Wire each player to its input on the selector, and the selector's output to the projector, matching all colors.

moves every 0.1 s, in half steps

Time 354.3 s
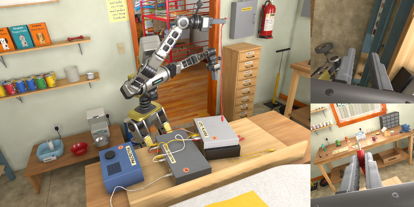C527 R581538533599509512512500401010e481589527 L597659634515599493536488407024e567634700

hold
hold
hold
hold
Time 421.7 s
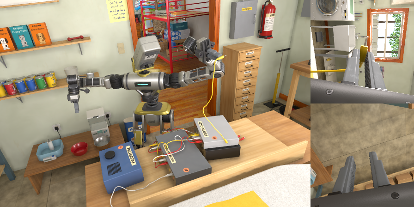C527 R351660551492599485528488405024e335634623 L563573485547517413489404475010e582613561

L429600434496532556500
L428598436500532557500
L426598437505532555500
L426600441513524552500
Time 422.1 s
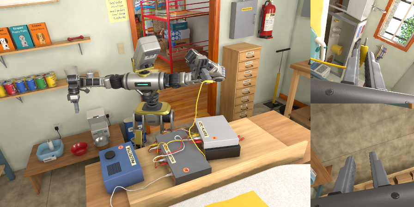C527 R351660551492599485528488405024e335635623 L547595471516530406523406474010e583620561

L427600448521512550500
L431594459531496543500
L439586469539480536500e459468450
L449574483542470528500e450462446
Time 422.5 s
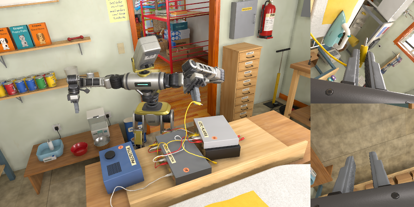C527 R351660551492599485528488405024e335635623 L533615462504553415552426457010e578618553

L458564491541466526500
L460562495540464528500
L459558494536464532500
L456556495530464534500
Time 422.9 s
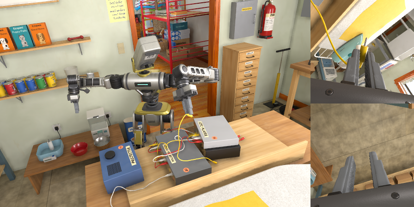C527 R351660551492599485528488405024e335635623 L524629460510576436577453456010e567613542

L454556494527464537500
L452554493521464541500
L451552491517464543500
L451552491512464545500
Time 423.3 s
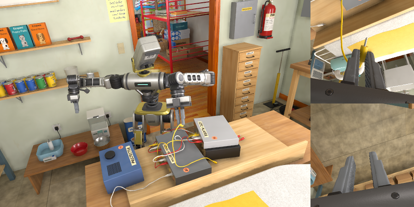C527 R351660551492599485528488405024e335635623 L514640459501587451595485474010e560615535

L451552491508464544500
L451550491506458540500
L452550493508450535500
L454550499512438526500e468506478
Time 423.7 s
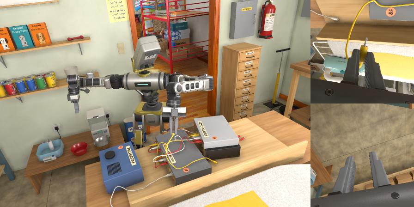C527 R351660551492599485528488405024e335635623 L503651457489589455599515505010e558620532

L457550502518430517500e451498473
L459546507523426513500e437496469
L461544513528426511500
L459542516532426513500
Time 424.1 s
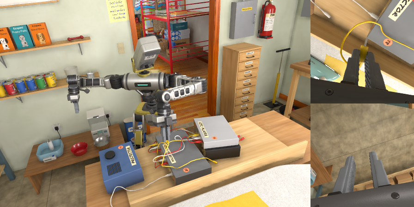C527 R351660551492599485528488405024e335635622 L495660458499594465584520550010e546620526

L457542515531426514500
L455540516528426520500
L455540516525426523500
L454540514520428527500
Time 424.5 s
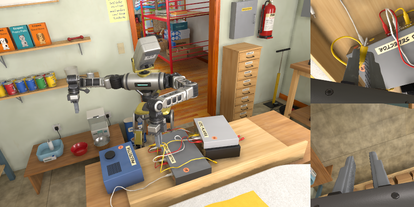C527 R351660551492599485528488405024e335635622 L485670462499599489536511593010e534624521

L451540510517430530500
L450536508514430531500
L453534507510434531500
L463528505505448527500
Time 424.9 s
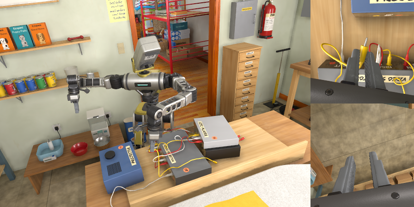C527 R351660551492599485528488405024e335635622 L474678464481598494485503599010e533630520

L477520502502464519500
L487508500500482509500
L496502500
L500500500500500500500
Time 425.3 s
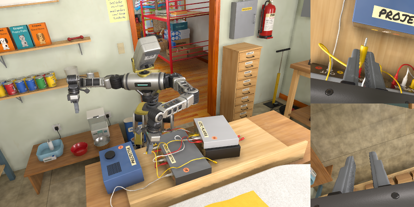C527 R351660551492599485528488405024e335635622 L471681464474596491469500595010e535633521

hold
L502496501
L503482495494504493500
L503462488487510485500
L505432480477522474500
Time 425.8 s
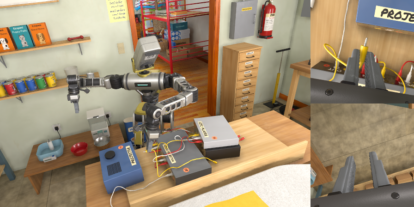C527 R351660551492599485528488405024e335635622 L472676462480597486474508596010e534630520

L507404470468530465500
L508382464456538462500
L504372462451542464500
L502368463448540469500
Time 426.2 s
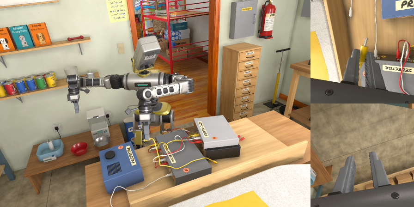C527 R351660551492599485528488405024e335635622 L473650455498591459508541591010e529616522

L499372464450534479500e508440521
L496386471456524490500
L497400479463514498500
L495410482467508504500
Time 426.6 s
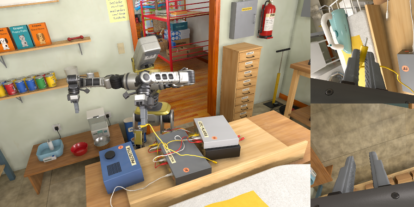C527 R351660551492599485528488405024e335635623 L472627449495574433524566571010e531606526

L494410484470504508500
L493410488473498510500
L494410489473494511500
L492410489472492513500
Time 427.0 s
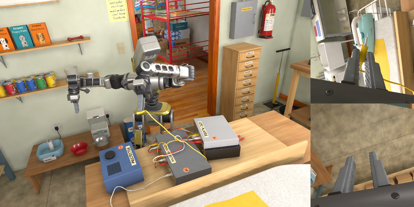C527 R351660551492599485528488405024e335635623 L471610447492561421519579559010e531601529

L493410490472492513500
L494410489473492511500
L496412489473492511500
L495424491476492509500
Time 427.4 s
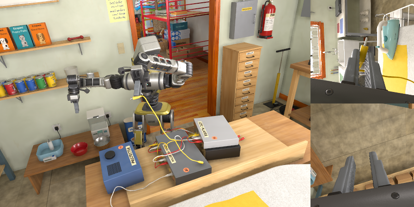C527 R351660551492599485528488405024e335635623 L470589444492541409507591540010e529597531

L496440494481494507500
L497466496489496504500
hold
hold
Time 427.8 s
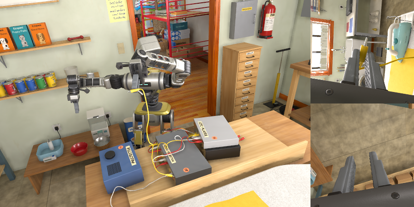C527 R351660551492599485528488405024e335635623 L469582444494534406504594534010e526595532

hold
hold
hold
hold
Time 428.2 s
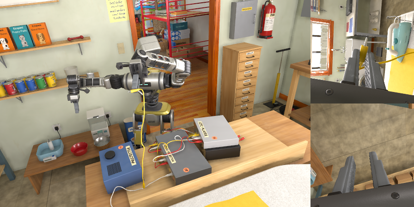C527 R351660551492599485528488405024e335635623 L469583444494534406504594534010e526595532

hold
hold
hold
hold
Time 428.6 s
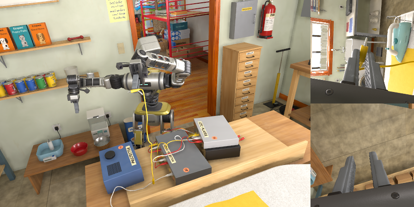C527 R351660551492599485528488405024e335635623 L469583444494535406504594534010e526595532

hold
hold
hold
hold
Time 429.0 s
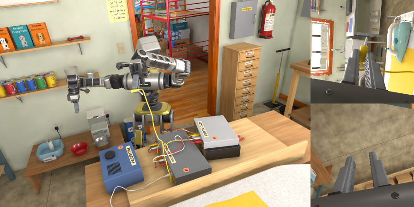C527 R351660551492599485528488405024e335635623 L469583444494535406504594534010e526595532

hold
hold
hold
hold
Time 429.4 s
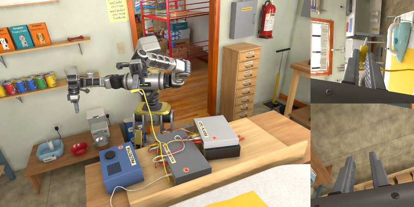C527 R351660551492599485528488405024e335635623 L469583444494535406504594534010e526595532

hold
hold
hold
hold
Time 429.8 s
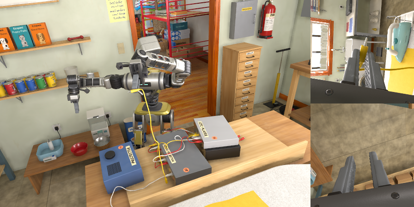C527 R351660551492599485528488405024e335635623 L469583444494535406504594534010e526595532

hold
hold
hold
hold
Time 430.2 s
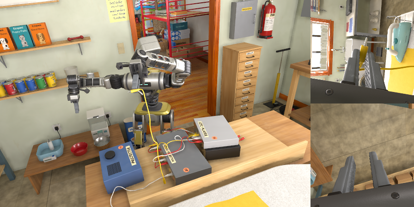C527 R351660551492599485528488405024e335635623 L469583444494535406504594534010e526595532

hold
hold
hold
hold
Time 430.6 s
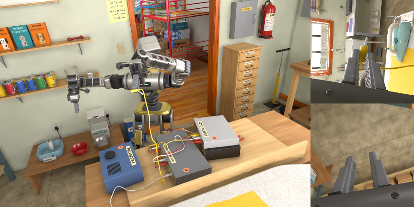C527 R351660551492599485528488405024e335635623 L469583444494535406504594534010e526595532

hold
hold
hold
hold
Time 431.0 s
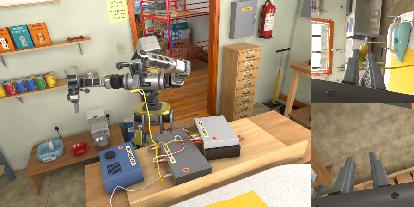C527 R351660551492599485528488405024e335635623 L469583444494535406504594534010e526595532

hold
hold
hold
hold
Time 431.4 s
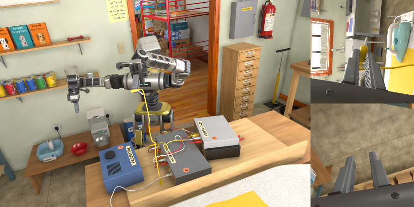C527 R351660551492599485528488405024e335635623 L469583444494535406504594534010e526595532

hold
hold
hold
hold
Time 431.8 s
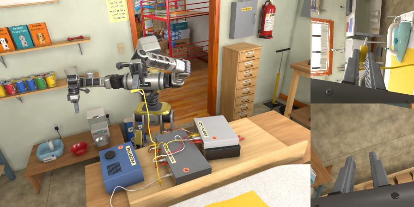C527 R351660551492599485528488405024e335635623 L469583444494535406504594534010e526595532

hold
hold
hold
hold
